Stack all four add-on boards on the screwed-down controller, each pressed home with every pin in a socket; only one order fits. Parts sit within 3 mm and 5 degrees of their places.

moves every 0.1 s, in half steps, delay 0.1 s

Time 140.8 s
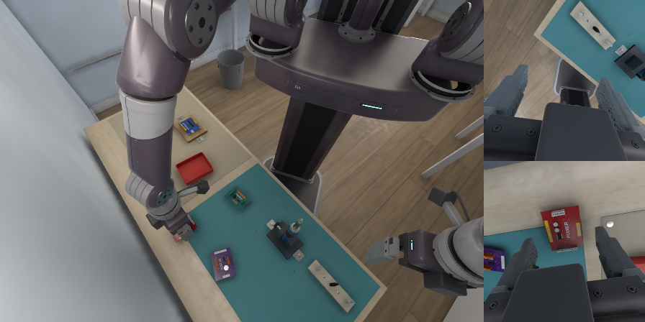C558 R462650294500600500436500577080e482532323 L578615263500600501407500536094e590498296

R502524500
R500524500
R500520502
R502514502
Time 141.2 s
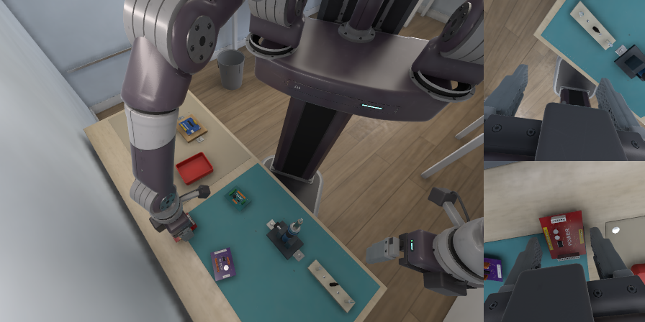C558 R462655293501600500437500577067e481537322 L578615263500600501407500536094e590498297

R502506502
hold
hold
R502498502500500502460
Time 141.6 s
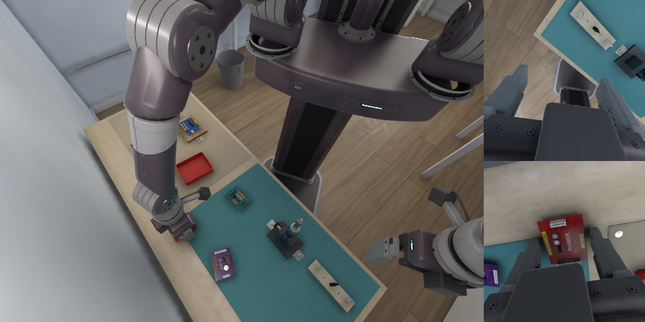C558 R462657293500600500437500577067e481539322 L578615263500600501407500536094e590498297

R502498502500500500460
R502498500500500500460
R500498500500500500490
R500498502500500500490
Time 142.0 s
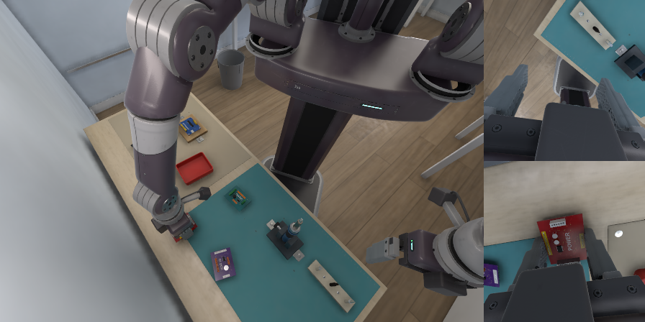C558 R462657293500600500437500577052e481539322 L578615263500600501407500536094e590498297

R500498502500500500490
hold
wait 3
R502482504
R501464510500502500500
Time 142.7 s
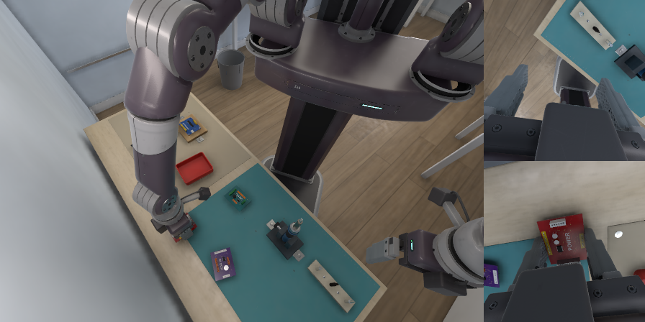C558 R462657293500600500436500577052e481539322 L578615263500600501407500536094e590498297

R501450530500512500500
R498444556500522500500
R496450580500534500500
R494464598500544500500
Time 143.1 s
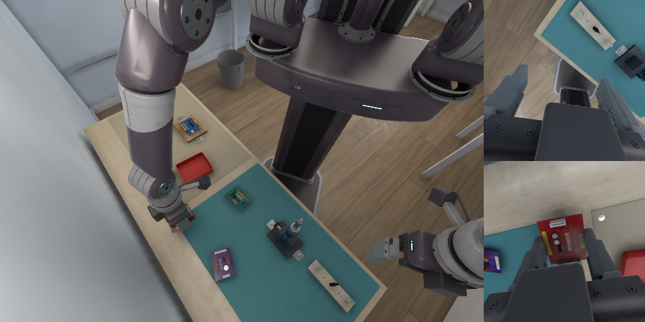C558 R461648299500600500443500582052e481528326 L578615263500600501407500536094e590498296

R493480606502550498500
R495488610502552498500
R495492610502550500500
R494494612502550500500
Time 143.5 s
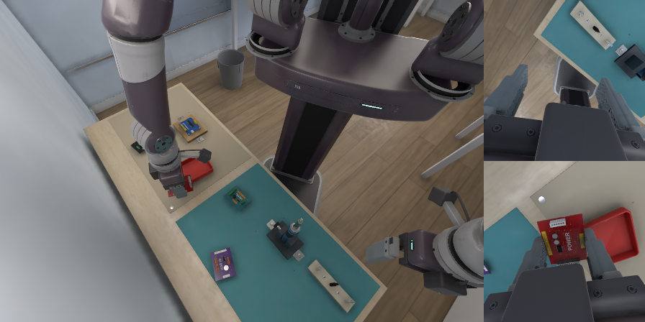C558 R460642321500600499475501597052e476519337 L578615263500600501407500536094e590498296

R494496612502550500500
R494496612502550500500
R494496612500552500500e482494581 Le500500498
R494496612500552500500e497498590 Le500500496
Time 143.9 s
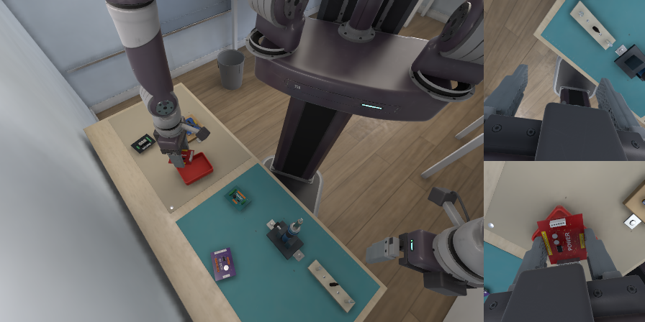C558 R459641344500600500512500599052e470515351 L578615263500600501407500536094e590498296

R492494612500550500500e504498593 Le498500496
R494496612502550500500e505500589 Le498500496
R497504602502550500500e502506579 Le498500496
R499510588502550500500e495510566
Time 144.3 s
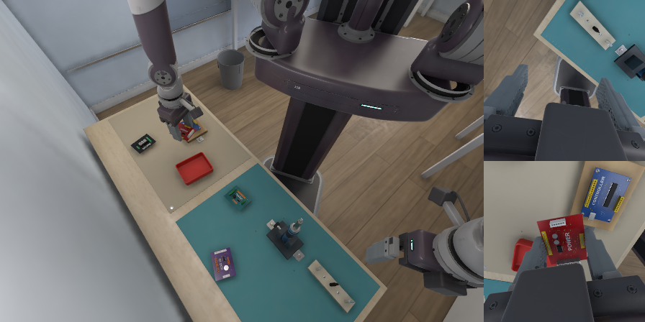C558 R457641368500600499548501588052e471515371 L578615263500600501407500536094e590498296

R497518564500542500500e499522548 Le500500498
R498526542500534500500
R500524524500524500500
R501516510500514500500
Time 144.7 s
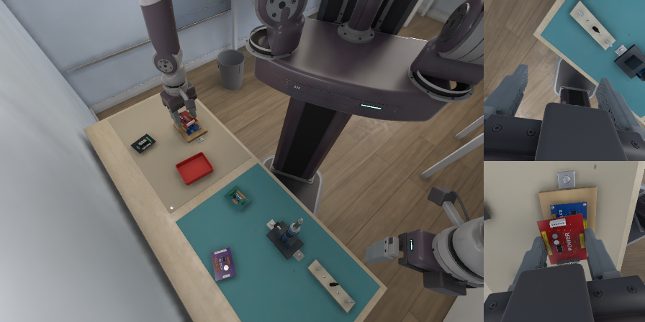C558 R457645381500600500573500568052e470519382 L578615263500600501407500536094e590498295

hold
hold
R502498500
hold
R502500502
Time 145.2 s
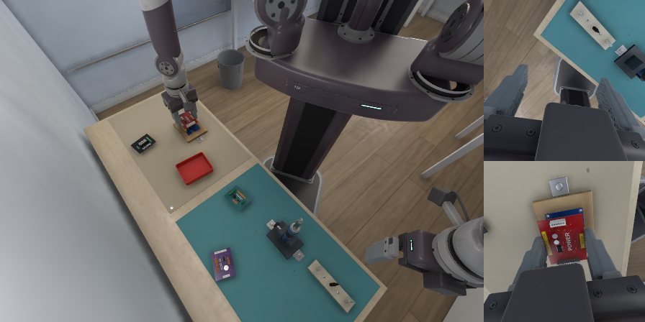C558 R456647383500600500577500564052e469521383 L578615263501600501407500536094e590498295

R504502502
R508502501
R508504499
R508504501e508508499 Le498500500
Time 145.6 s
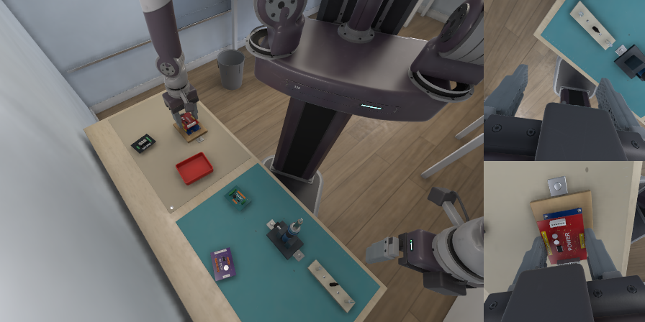C558 R457648383500600500577500563052e469522383 L578615263501600501407500536094e590498295

R506504501e510504499
Re510504499 Le500500500
hold
R502498502
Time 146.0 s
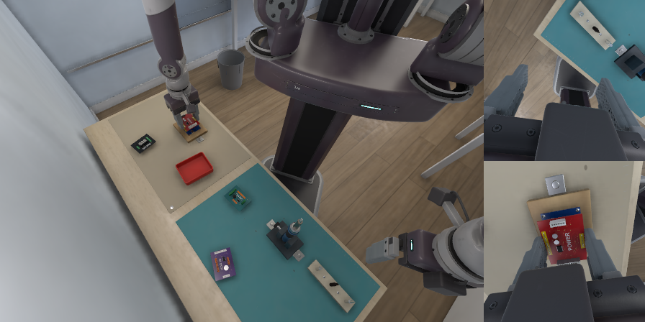C558 R458649382500600500577500564052e470523382 L578615263501600501407500536094e590498296

hold
hold
R502500500500502500500
R502502500e506504499 Le500500498
R502504500e508506499
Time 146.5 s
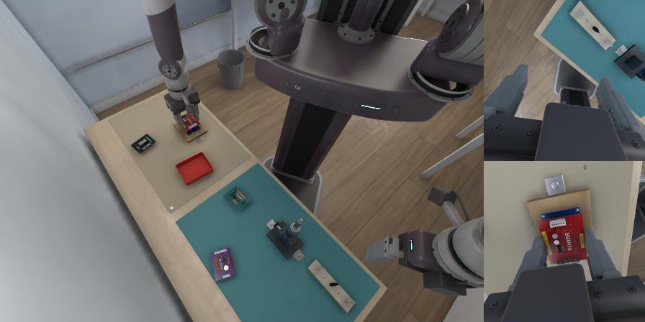C558 R458649382500600500578500563052e470523382 L578615263501600501407500536094e590498295

R502506502e508510499 Le500500500
R502508502
R502508502
R502512500
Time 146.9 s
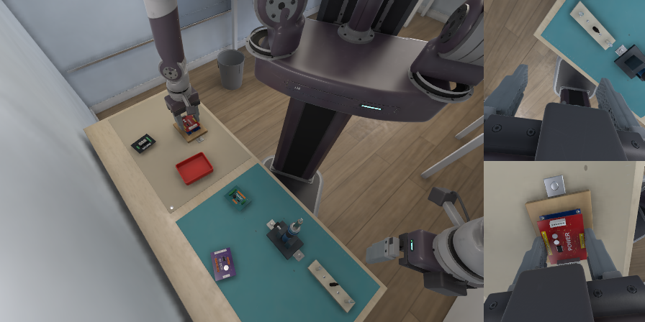C558 R458651383500600500578500563052e472525382 L578615263500600501407500536094e590498295

R502518500
R502522500
R502522500e502522500 Le500500498
R502522500e504520500
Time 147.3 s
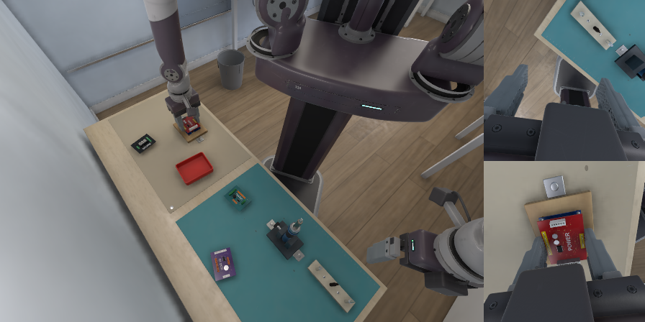C558 R458652383500600500578500563052e471526382 L579615263500600501407500536094e590498295

Re504518500
R502514500
R502506500
R502500500
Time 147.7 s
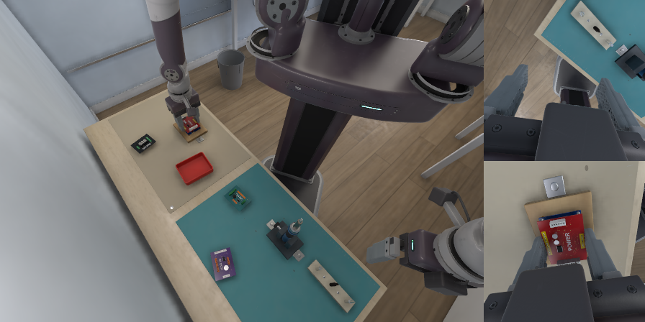C558 R458652383500600500578500563052e473527382 L578615263500600501407500536094e590498295

R502496500
R502494500
hold
hold
R502494500500500500514
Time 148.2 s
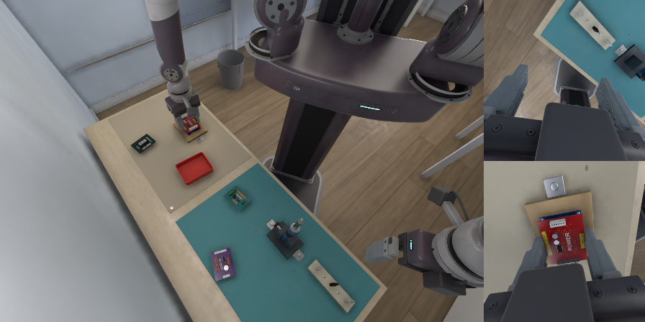C558 R458652383500600500578500563052e473526382 L578615263501600501407500536094e590498296

hold
hold
hold
hold
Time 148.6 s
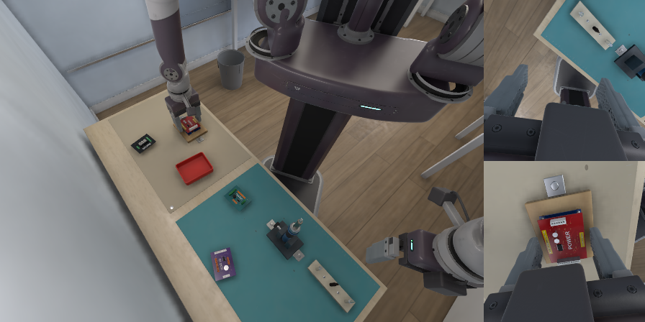C558 R458651382500600500578500563066e473526382 L578615263501600501407500536094e590498295

hold
R504482500500500500514
R507464493500498500500
R515450475500486500500
R525446454500472500500
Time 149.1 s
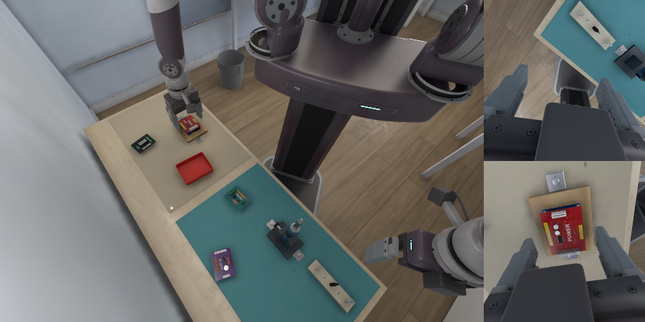C558 R459646381500600500577500564080e475522382 L578615263501600501407500536094e590498295

R535454429500454500500
R543470412500438500500
R546484404498432498500
R548494402498432498500e535496437 Le500500498
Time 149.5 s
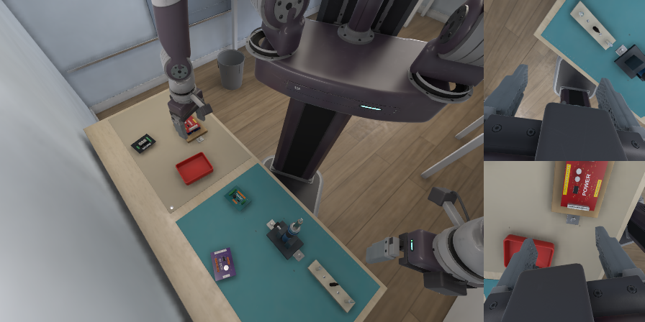C558 R466638365499600501547500588080e482513372 L578615263501600501407500536094e590498295

R549500400498432498500
R549502400498432500500
R549504400498432500500
R547504398498432498500
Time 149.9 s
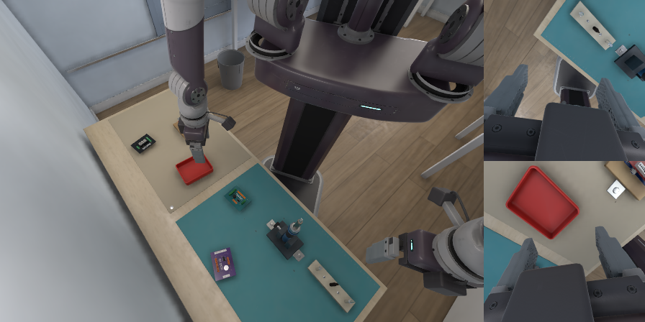C558 R476638344499600501499499600080e490513358 L578615263501600501407500536094e590497295

R547504398498432498500
R547504400498432498500
R543504400498432498500
R541506398498432498500
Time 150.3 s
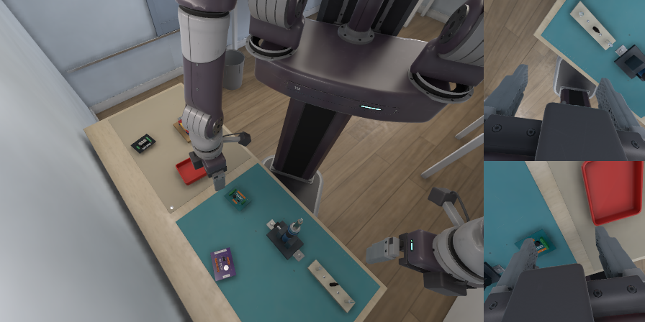C558 R485639322499600501450499587080e497516345 L578615263501600501407500536094e590497295

R539506397498432498500
R535504397496432500500
R529504394496432500500
R521504394498432498500
